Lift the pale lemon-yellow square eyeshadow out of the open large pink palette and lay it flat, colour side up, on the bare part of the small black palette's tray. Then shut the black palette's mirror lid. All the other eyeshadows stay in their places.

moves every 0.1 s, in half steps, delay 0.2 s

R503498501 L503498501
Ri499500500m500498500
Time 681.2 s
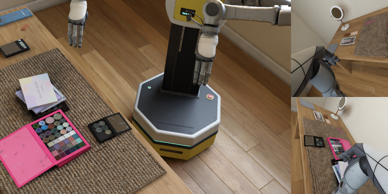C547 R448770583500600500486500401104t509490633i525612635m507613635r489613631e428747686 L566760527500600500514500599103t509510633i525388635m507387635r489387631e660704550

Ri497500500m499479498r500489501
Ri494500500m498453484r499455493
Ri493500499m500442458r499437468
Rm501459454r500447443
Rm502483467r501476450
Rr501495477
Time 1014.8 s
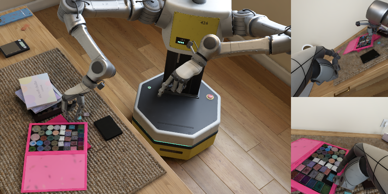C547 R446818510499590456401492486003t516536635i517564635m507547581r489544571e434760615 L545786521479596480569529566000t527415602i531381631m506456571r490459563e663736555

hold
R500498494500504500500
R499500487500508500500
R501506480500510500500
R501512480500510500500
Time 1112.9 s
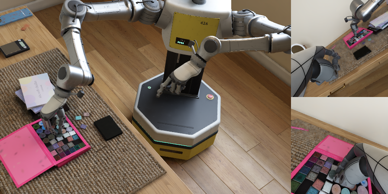C547 R433819493517596478418502443000t517541634i517561635m507548577r489543569e437761609 L546786522487599490577517561000t527415602i531381631m506456571r490459563e661736555

R530496509500516500500
R539496512501522502500
R545496514501524502500
R547498515500524500500t500500501i500501501m500500503r500500503
R538498513500520500500t500503501i500498501
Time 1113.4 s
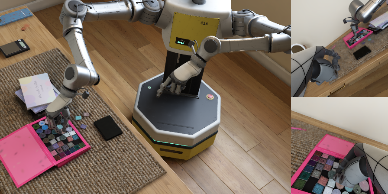C547 R439819494514596476411501454000t517542634i517560635m507547577r489543569e438760607 L546786522487599490577517561000t527415602i531381631m506456571r490459563e661736555

R520498507t500504500i500497500
Rt501504500i501494500m500500501
Rt500503499i500497499m500500499r500500499
Rt500503499m500500498r500500498
Rt501504499i501497499
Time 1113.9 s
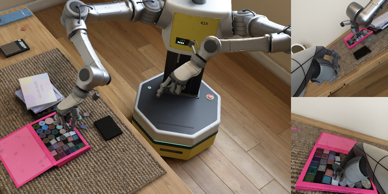C547 R445819496511596474407501464000t517544635i518558636m507547580r489543572e439760605 L545786522487599490577517561000t527415602i531381631m506456571r490459563e661736555

Rm500500498r500500498
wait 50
Ri500497499
hold
hold
hold
hold
hold
hold
hold
hold
hold
hold
R499496498t500503499
R493498494t500500499i500499499
R490498491t499495500i499504500m500500502r500500501
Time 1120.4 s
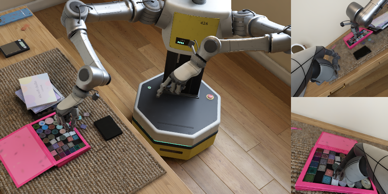C547 R445819496511596475407501464000t518545635i518558636m507547577r489543569e440760605 L545786522487599490577517561000t527415602i531381631m506456571r490459563e661736555

R487498488t499491500i499508500m500500503r500500502
R486498486t499491500m500500502r500500503
R486498486t499495500m500500501r500500502
R486500486500500500500
R487502488
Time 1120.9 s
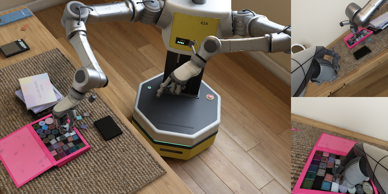C547 R441819493511596475407502464004t516536635i517565636m507548580r489543571e441761603 L545786522487599490577517561000t527415602i531381631m506456571r490459563e661736555

R490504491
R493504494
R497504497
R499502498
hold
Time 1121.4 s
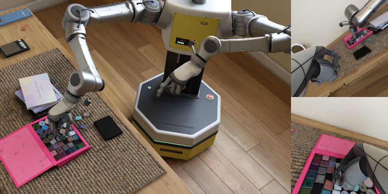C547 R438821490512596475407502464005t516535635i517565636m507548580r489543571e441763601 L545786522487599490577517561000t527415602i531381631m506456571r490459563e661736555

hold
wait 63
R501498502
R501500502
hold
hold
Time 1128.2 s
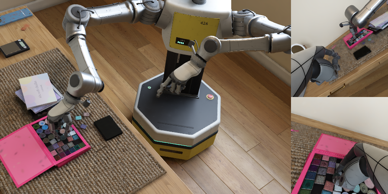C547 R438822489511596475407502464005t516535635i517565636m507548580r489543571e441763601 L546786522487599490577517561000t527415602i531381631m506456571r490459563e661736555

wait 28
R503492503
R503490503t499496500i499504500
R503490501t499493500i499507500
Rt499493500i500508500
Ri500505500
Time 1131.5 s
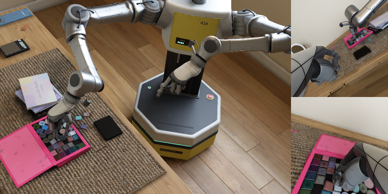C547 R438821490511596475407502464010t515532635i516568636m507548580r489543571e441763601 L546786522487599490577517561000t527415602i531381631m506456571r490459563e661736555

hold
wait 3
Rt501506500i500496500
Rt501508500i500495500
Ri500494500
Rt500505499i500496499
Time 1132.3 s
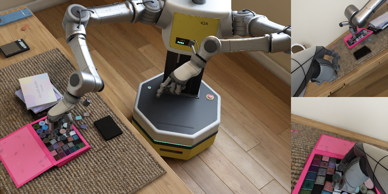C547 R438820489511596475407502464013t515531635i517571636m507547580r489543571e442763601 L545786522487599490577517561000t527415602i531381631m506456571r490459563e661736555

Rt501514496i502486496m500500498r500500498
Rt500502499i500497499m500499500r500500499
Rt500507498i501493498m500500498r500500498
Rt499493502i499506502m500500501r500500501
R501498502m500500501
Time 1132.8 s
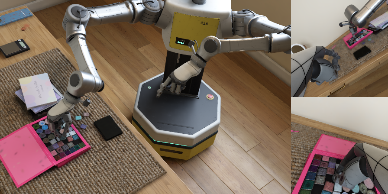C547 R438820489511596475407502464000t517542633i518560634m507547579r489543570e442763601 L545786522487599490577517561000t527415602i531381631m506456571r490459563e661736555

R501500502
hold
Rt500499500
Rt500499500
hold
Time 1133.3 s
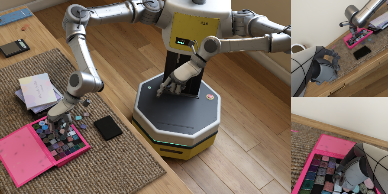C547 R438821489511596475407502464004t516536634i517565635m507547580r489543571e441763601 L546786522487599490577517561000t527415602i531381631m506456571r490459563e661736555

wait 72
R503498503
R503500503
R503502503
hold
R503500501
R503500501501500497500
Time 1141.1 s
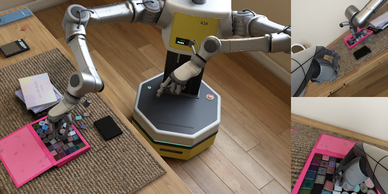C547 R438822490511596475407502464004t516536634i517565635m507547580r489543571e441763601 L545786522487599490577517561000t527415602i531381631m506456571r490459563e661736555

R503500503
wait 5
R503498501
hold
R500500500
hold
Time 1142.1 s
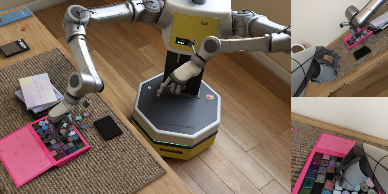C547 R438822490513596475407503464004t516536634i517565635m507547580r489543571e441763601 L546786522487599490577517561000t527415602i531381631m506456571r490459563e661736555

hold
hold
R503498501
hold
R501500502
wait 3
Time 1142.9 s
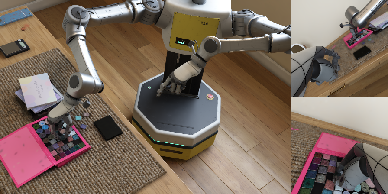C547 R438823489513596475407503464004t516536634i517565635m507547580r489543571e441764601 L546786522487599490577517561000t527415602i531381631m506456571r490459563e661736555

Rt501504500i500498500
Rt501505500i500496500
Rt501505500
Rt501505500i501496500
Rt500502499i500498499
Rm500500498r500500499
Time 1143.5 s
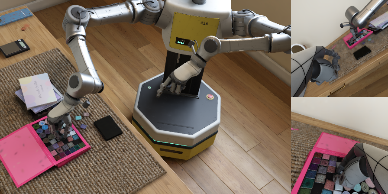C547 R438823489513596475407503464000t517539635i517563636m507547580r489543571e441764601 L546786522487599490577517561000t527415602i531381631m506456571r490459563e661736555

Rr500500498
Rm500500498
Rm500500498
R503496501
R503494501
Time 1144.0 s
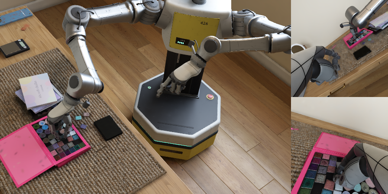C547 R438823489513596475407503464000t517539634i517562635m507547578r489543569e441764601 L545786522487599490577517561000t527415602i531381631m506456571r490459563e661736555

hold
R502494504
R502492504
R503490501
R503488501
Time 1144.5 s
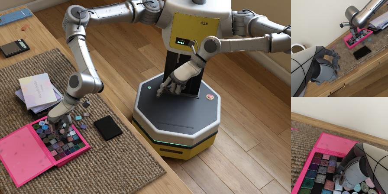C547 R438822490513596475407503464000t517539634i517562635m507547577r489543569e441764601 L545786522487599490577517561000t527415602i531381631m506456571r490459563e661736555

R503488501
R503488501
hold
hold
hold
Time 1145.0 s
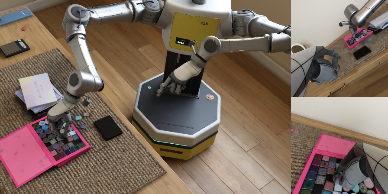C547 R438820489513596475407503464000t517539634i517562635m507547577r489543569e442763601 L546786522487599490577517561000t527415602i531381631m506456571r490459563e661736555

R512496508499504503500
R523494514499508503500
R534494520498512501500e506490493
R541494522500516500500
R544494523501516502500
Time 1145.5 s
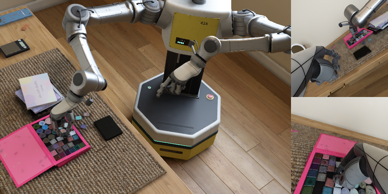C547 R442820492510596474405502469000t517539634i517562635m507547577r489543569e442762601 L545786522487599490577517561000t527415602i531381631m506456571r490459563e661736555

R546496522501516502500
R546498522500520500500
R546498522502522499500
R546500522502524499500
R548502521502524499500
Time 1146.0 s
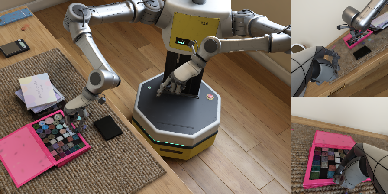C547 R453819498505596472401501486000t517539634i517562635m507547577r489543569e444760599 L545786522487599490577517561000t527415602i531381631m506456571r490459563e661736555

R545508520502522499500
R540514518503520501500e521504472
R527522513e515506479
R513524505500504500500e509508485
R505520502e503512492
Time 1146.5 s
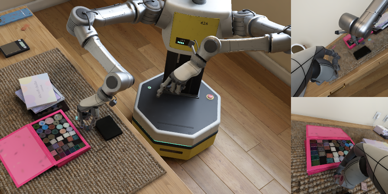C547 R463823502500596472400501504000t517539634i517562635m507547577r489543569e448760593 L546786522487599490577517561000t527415602i531381631m506456571r490459563e661736555

R501514502
R501508502
R501506502
R503504501
hold
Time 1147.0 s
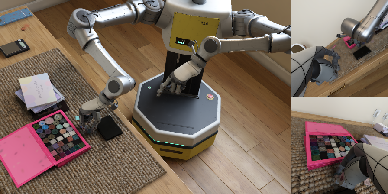C547 R463827502500596472400501505000t517539634i517562635m507547577r489543569e448762593 L546786522487599490577517561000t527415602i531381631m506456571r490459563e661736555

R501500502
hold
hold
hold
Ri500499500
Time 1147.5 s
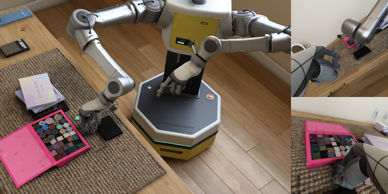C547 R463828502500596472400501505000t517539634i517562635m507547577r489543569e448763593 L546786522487599490577517561000t527415602i531381631m506456571r490459563e661736555

Rt500500499i500501500m500500501
Rt500497500i500503500m500500502r500500502
hold
Rm500500502
hold
Rt500499500
R503496501
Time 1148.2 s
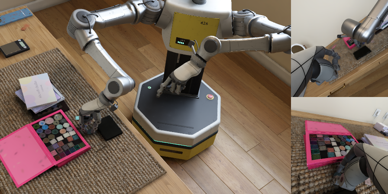C547 R463828502500596472400501505004t516536634i517565635m507547580r489543571e448763593 L546786522487599490577517561000t527415602i531381631m506456571r490459563e661736555

R503494501
R503492501
R501486502
R501480502
R502480504
hold
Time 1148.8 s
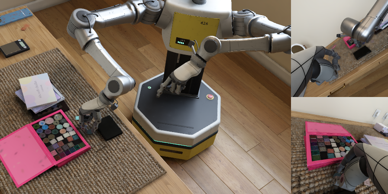C547 R463825502500596472400501505005t516536634i517565635m507547580r489543571e448762593 L545786522487599490577517561000t527415602i531381631m506456571r490459563e661736555

R503496501
hold
hold
R492482497494496500500
R483470490488492498500
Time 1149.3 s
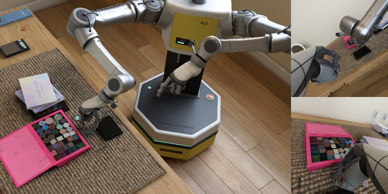C547 R463824502500596472400501505005t516536634i517565635m507547580r489543571e448761593 L546786522487599490577517561000t527415602i531381631m506456571r490459563e661736555

R477474486490484496500
R473486483492476492500
R473494481495468489500
R470494480497466488500e480500530
R470494480495464487500
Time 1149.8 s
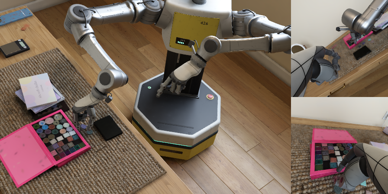C547 R458820497511594467401507487005t516535634i517565635m507547580r489543571e442761600 L546786522487599490577517561000t527415602i531381631m506456571r490459563e661736555

R467494477495464487500
R464496476497466488500
R466496475495466489500
R470496480494470490500
R475494487494478492500
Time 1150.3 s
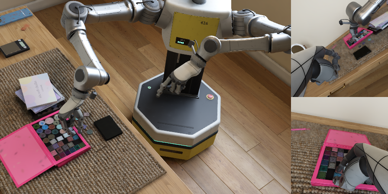C547 R449819491531591472412517456005t516535634i517565635m507547580r489543571e439762605 L545786522487599490577517561000t527415602i531381631m506456571r490459563e661736555

R485494489498484494500
R491496493498488496500
R497498497
R498498501
hold
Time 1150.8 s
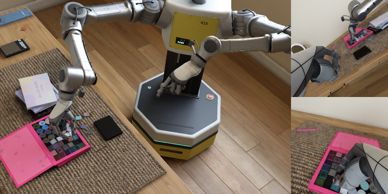C547 R445819488540588475420520444005t516535634i517565635m507547580r489543571e438764606 L546786522487599490577517561000t527415602i531381631m506456571r490459563e661736555

hold
R503502501
R503506501
R503508501
R502508504
R502508504
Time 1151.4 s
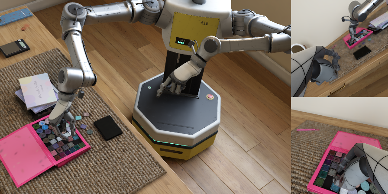C547 R445820488540588475420520444005t516535634i517565635m507547580r489543571e438764606 L546786522487599490577517561000t527415602i531381631m506456571r490459563e661736555

R501506502
hold
hold
R503498503
hold
R501498502
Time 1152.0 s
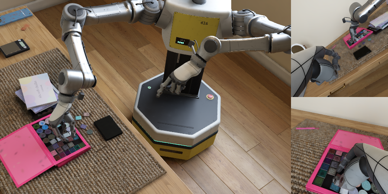C547 R445822488540588475420520444005t516535634i517565635m507547580r489543571e438765606 L546786522487599490577517561000t527415602i531381631m506456571r490459563e661736555

R501498502
hold
R503500501
hold
R502500504
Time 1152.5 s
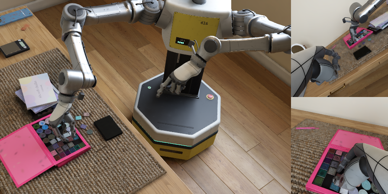C547 R445823488540588475420520444005t516535634i517565635m507547580r489543571e438765606 L546786522487599490577517561000t527415602i531381631m506456571r490459563e661736555

hold
hold
R503498501
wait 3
R503498503
hold
R504498505
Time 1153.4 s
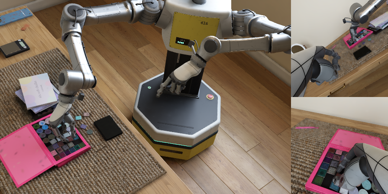C547 R445823488540588475420520444005t516535634i517565635m507547580r489543571e438766606 L545786522487599490577517561000t527415602i531381631m506456571r490459563e661736555

R506496504
hold
hold
hold
R503498503
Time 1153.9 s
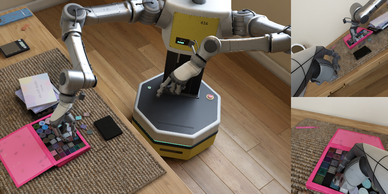C547 R446823489540588475420520444005t516535634i517565635m507547580r489543571e438766606 L546786522487599490577517561000t527415602i531381631m506456571r490459563e661736555

hold
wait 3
R503496503
hold
hold
R503498501
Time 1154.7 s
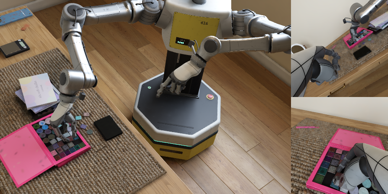C547 R446823489540588475420520444005t516535634i517566635m507547580r489543571e437765606 L545786522487599490577517561000t527415602i531381631m506456571r490459563e661736555

hold
R503498503
hold
hold
R503496501
hold
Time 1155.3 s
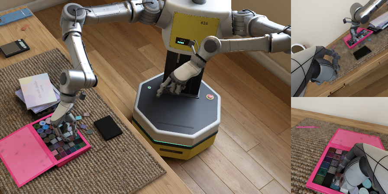C547 R446823489540588475420520444005t516535634i517566635m507547580r489543571e437766607 L546786522487599490577517561000t527415602i531381631m506456571r490459563e661736555

hold
R503498503
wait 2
R503496501e505498491
Re506492493
R505496502
hold
